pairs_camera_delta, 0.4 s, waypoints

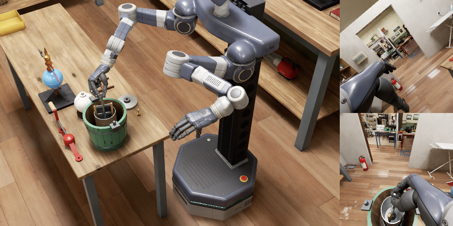R -310 -79 1970, 18 96 22, -95 23 -20, 2, tips 15 35 124, 24 52 126, 6 53 125, -10 43 56, -22 42 51. L 58 80 1627, -42 75 51, 84 9 54, 96, tips 15 12 123, 21 -106 124, 4 -106 125, -13 -107 122, -28 -104 102. Base. Camera 1606, -2 -71 -71

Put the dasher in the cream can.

R: position x=+3 y=+39 z=+37 rotation rx=+0.3 ry=-0.3 rz=+0.4 grip=-2 thumb thumb_x=+3 thumb_y=+12 thumb_z=-4 index index_x=-1 index_y=-7 index_z=-3 middle middle_x=+0 middle_y=-4 middle_z=-2 ring ring_x=+0 ring_y=-1 ring_z=+0 little little_x=+0 little_y=+0 little_z=+0 | L: position x=+0 y=+0 z=+0 | base forward=+0 left=+0 turn_left=+0.0
